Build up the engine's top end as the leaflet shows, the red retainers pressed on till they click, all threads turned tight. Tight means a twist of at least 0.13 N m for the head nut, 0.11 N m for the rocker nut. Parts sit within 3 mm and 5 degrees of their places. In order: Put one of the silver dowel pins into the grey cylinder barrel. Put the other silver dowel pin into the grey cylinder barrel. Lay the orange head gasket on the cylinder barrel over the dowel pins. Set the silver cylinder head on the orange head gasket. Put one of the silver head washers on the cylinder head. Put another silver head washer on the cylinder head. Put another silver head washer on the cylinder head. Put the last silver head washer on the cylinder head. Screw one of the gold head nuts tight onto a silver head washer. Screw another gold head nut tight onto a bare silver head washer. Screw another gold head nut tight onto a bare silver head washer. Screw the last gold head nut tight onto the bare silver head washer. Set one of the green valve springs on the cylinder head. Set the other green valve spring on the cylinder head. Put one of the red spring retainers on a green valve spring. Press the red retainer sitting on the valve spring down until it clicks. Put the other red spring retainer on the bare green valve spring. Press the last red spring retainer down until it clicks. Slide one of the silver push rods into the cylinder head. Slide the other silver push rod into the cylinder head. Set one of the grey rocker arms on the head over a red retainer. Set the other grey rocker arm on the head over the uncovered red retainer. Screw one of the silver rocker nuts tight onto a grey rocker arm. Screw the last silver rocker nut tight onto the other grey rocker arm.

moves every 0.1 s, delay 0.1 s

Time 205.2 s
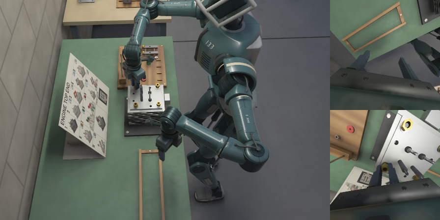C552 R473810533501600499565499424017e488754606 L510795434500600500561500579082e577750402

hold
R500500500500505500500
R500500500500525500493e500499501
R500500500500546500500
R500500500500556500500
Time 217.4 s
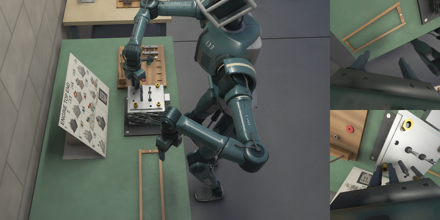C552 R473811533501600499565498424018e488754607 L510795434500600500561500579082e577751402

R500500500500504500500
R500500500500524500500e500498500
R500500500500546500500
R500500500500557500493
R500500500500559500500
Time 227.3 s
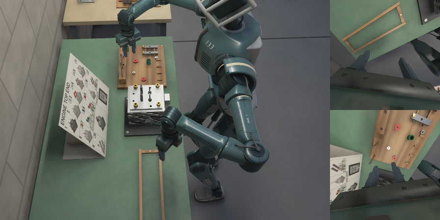C552 R462802586500600499581501558036e509759646 L510795434500600500561500579082e577751402

R489510560500491500500e525495525
R489513560500490500500e523495521
R489517557501490500500
R489524554501491500500
R490531549500491500500
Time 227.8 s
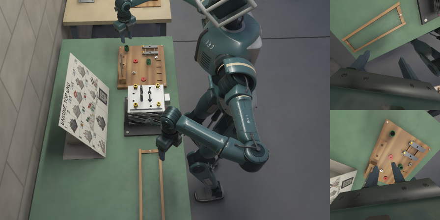C552 R456810617500600499570501571036e521758657 L510795434500600500561500579082e577751402

R492535540500491500500
R495537528501492500500
R497533515501495501500
R499526506
R500517502500499500500
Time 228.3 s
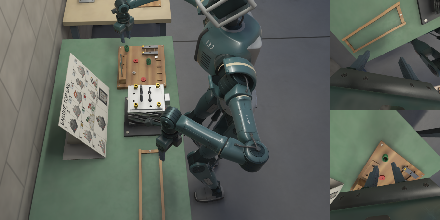C552 R453827633500600499561501579036e523763657 L510795434500600500561500579082e577751402

R500507500
R500502500
hold
hold
R500504500
R499510499
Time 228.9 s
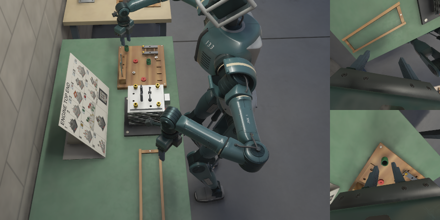C552 R453831634500600499560501580036e523764657 L510795434500600500561500579082e577751402

R499515499501500500500
R499516500
R500515500
R500512500e500501499
R500510500e499500499
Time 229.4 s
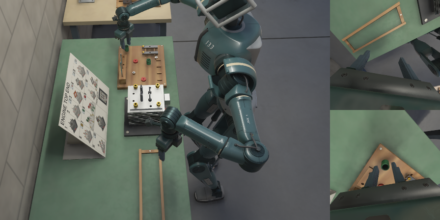C552 R453838633500600500560500580036e522766655 L510795434500600500561500579082e577751402

R500507500
hold
hold
R500500500500500500497
hold
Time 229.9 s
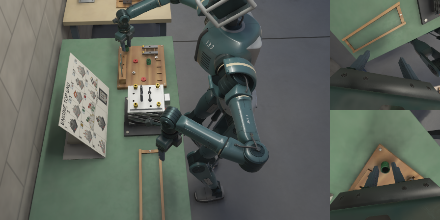C552 R453841633500600500560500580035e521767655 L510795434500600500561500579082e577751402

R500500500500500500497
hold
R500500500500500500497
hold
R500500500500500500497
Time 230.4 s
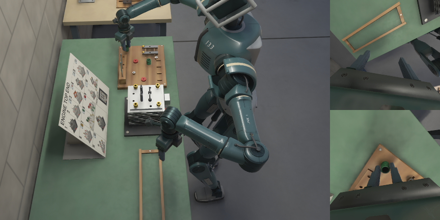C552 R453841633500600500560500580027e521767655 L510795434500600500561500579082e577751402

hold
R500500500500500500497
hold
hold
hold
R501492496
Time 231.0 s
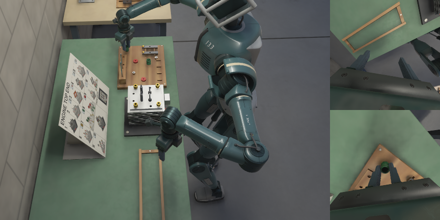C552 R453841633500600500560500580024e521767655 L510795434500600500561500579082e577751402

R503483489
R507477476500497501500
R511476464500494500500
R514474454500492500500
R515471447500491500500
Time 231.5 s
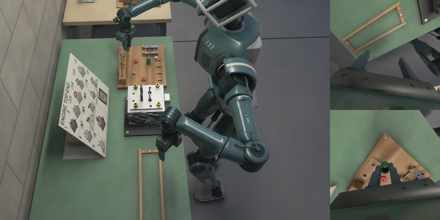C552 R457831621500600500556500583024e521764656 L510795434500600500561500579082e577751402

R517471446500490499500e487494492
R517471445499490499500e483494488
R517473445499490500500e480496484
R517474445500490500500
R517474445500490500500
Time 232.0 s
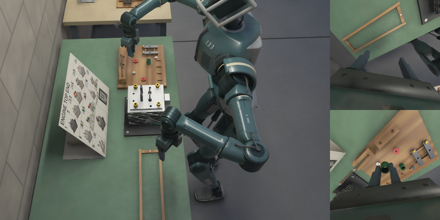C552 R466816592500600500539500592024e512762649 L510795434500600500561500579082e577751402

R517473445499490500500
R518474444499490499500
R517476444500490499500e472493463
R517477443500490500500e473491459
R518477442499490500500e474482454
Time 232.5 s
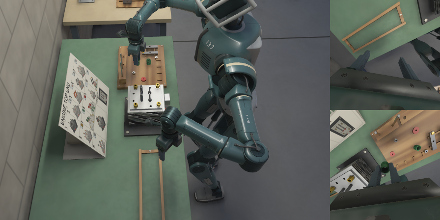C552 R475802562500600500521500598024e497759629 L510795434500600500561500579082e577750402

R518478444499491499500e478478455
R518479443500491500500e481481450
R519482442500490500500e485487445
R519485443499490500500e490484447
R516492450499492500500e495480455 Le500498500
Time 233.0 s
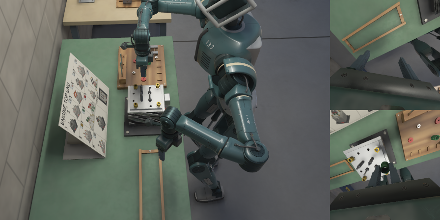C552 R485791531501600500503500600024e487749602 L510795434500600500561500579082e577751402

R513499459499493500500e498488461
R509507471e501499474
R505512483499498500500
R501509493
hold
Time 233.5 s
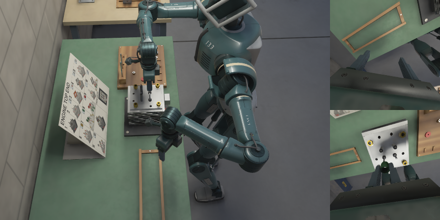C552 R490793515501600499495501600024e487747589 L510795434500600500561500579082e577751402

hold
hold
R500505500
R500510500
R500511501501500500500
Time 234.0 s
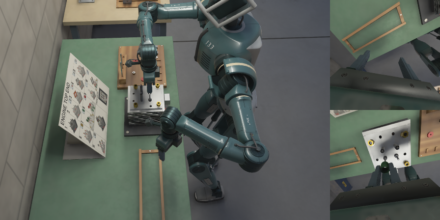C552 R490795515501600499495501600024e487748589 L510795434500600500561500579082e577751402

R500509500
R501508500
R501509500
R500513500
R499517500
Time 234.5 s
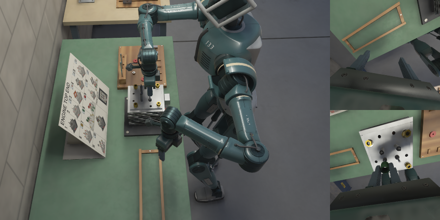C552 R490801515501600499495501600024e487751589 L510795434500600500561500579082e577751402

R500518500
R500517500
R500513500
R500509500
R500505500
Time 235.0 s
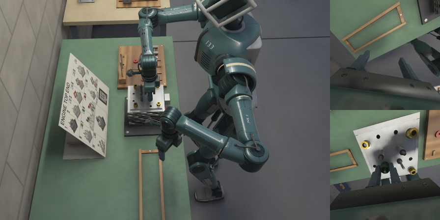C552 R490809515501600499495501600024e488755589 L510795434500600500561500579082e577751402

hold
hold
hold
R500500500500500500509
hold
hold
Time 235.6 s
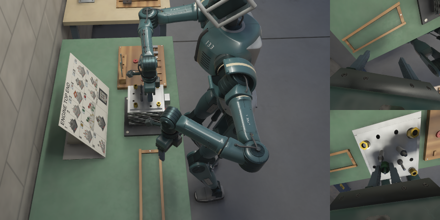C552 R490809515501600499495501600032e488756589 L510795434500600500561500579082e577751402

hold
R500494500
R500485500
R500475506500500500503
R499468517
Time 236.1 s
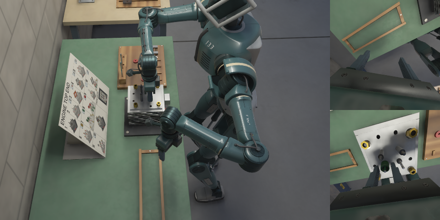C552 R490805515501600499495501600033e487753590 L510795434500600500561500579082e577751402

R498473534
R496486550e502490549
R496499560 Le499501501
R496507562e514506563
R496514562e520512562
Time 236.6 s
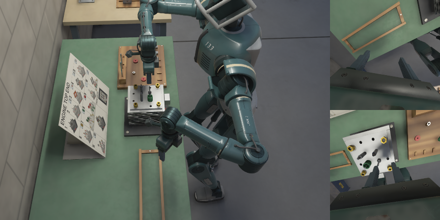C552 R488797538500600499495501600036e490750616 L509795434500600500561500579082e577750402

R496519562e525512559
R496520560501500500500e529507555
R497522560
R497524560
R497526558
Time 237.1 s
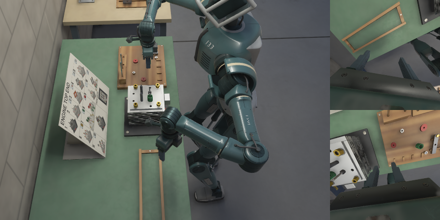C552 R487807571500600499495501600036e508755646 L510795434500600500561500579082e577751402

R496528557
R496530555
R497530549
R498528541
R499525530
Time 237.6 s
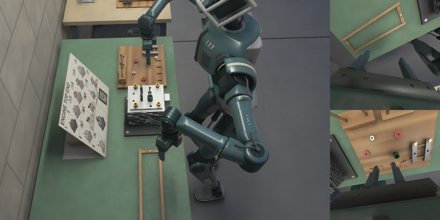C552 R485823599500600499495501600036e528757661 L510795434500600500561500579082e577751402

R499521518
R499515509
hold
hold
hold
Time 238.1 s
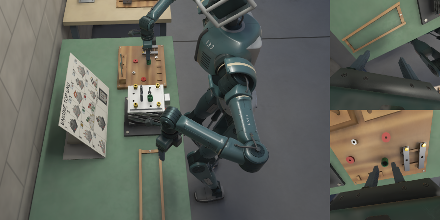C552 R485831606500600499495501600036e531758663 L510795434500600500561500579082e577751402

hold
hold
R500500499
hold
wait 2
R501505500
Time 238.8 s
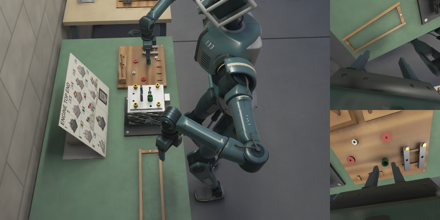C552 R485831606500600499495501600036e531758663 L510795434500600500561500579082e577751402

R502510500e498499499
R502514500
R500515500
R501516500
R500513500
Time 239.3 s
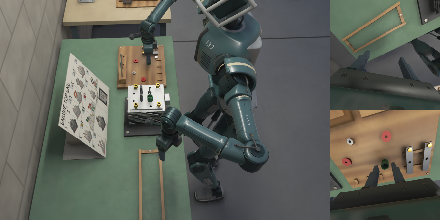C552 R486838606500600499495501600036e530759662 L510795434500600500561500579082e577751402

R500509500
R500507500
hold
hold
R500500500500500500497
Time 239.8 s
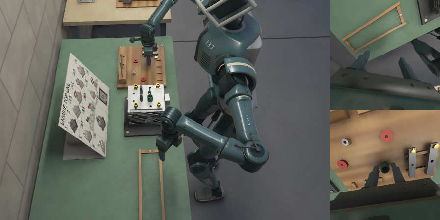C552 R486841606500600499495501600036e529760661 L510795434500600500561500579082e577751402

hold
hold
R500500500500500500497
hold
R500500500500500500497
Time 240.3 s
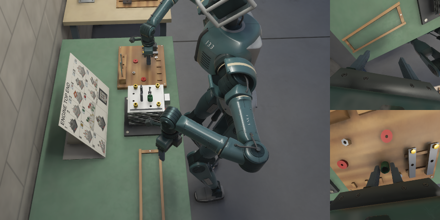C552 R486841606500600499495501600030e529760661 L510795434500600500561500579082e577751402

hold
R500500500500500500497
hold
R500500500500500500497
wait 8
R501492497
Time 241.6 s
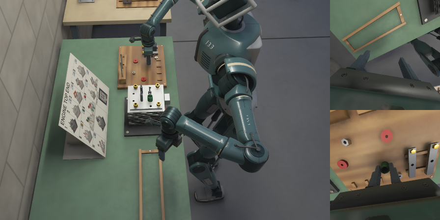C552 R486841606500600499495501600024e529760661 L510795434500600500561500579082e577751402

R501483491
R500476478
R501473465
R502471455
R502468449
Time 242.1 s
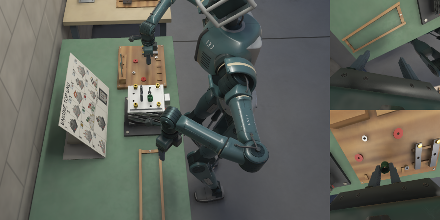C552 R486828592500600499495501600024e521760657 L510795434500600500561500579082e577751402

R502467447e462496470
R503467445e460493464
R503469446e462493460
R503469445e464492456
R503469446
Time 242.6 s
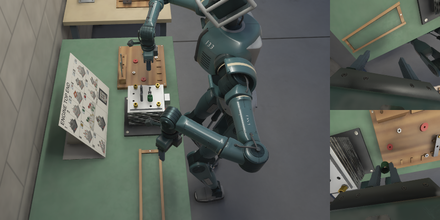C552 R487811564500600500495500600024e501757637 L510795434500600500561500579082e577751402

R503470445
R503472446
R503473447
R503477453
R503482460
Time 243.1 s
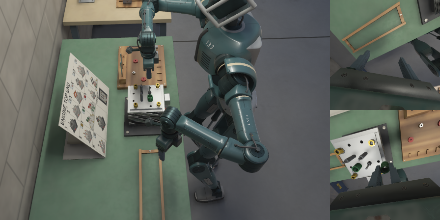C552 R489796536501600500495500600024e489751609 L510795434500600500561500579082e577751402

R502490470
R501496478
R500500489
hold
hold
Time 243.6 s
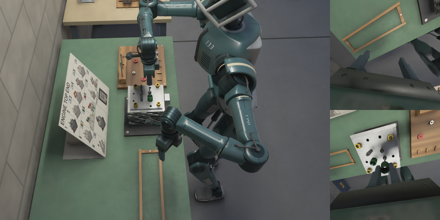C552 R489794526501600500495500600024e487750600 L510795434500600500561500579082e577751402

hold
R500505500e500498502
R500509500e500500502
R500509500e500503501
R500508500e500506501 Le500497500
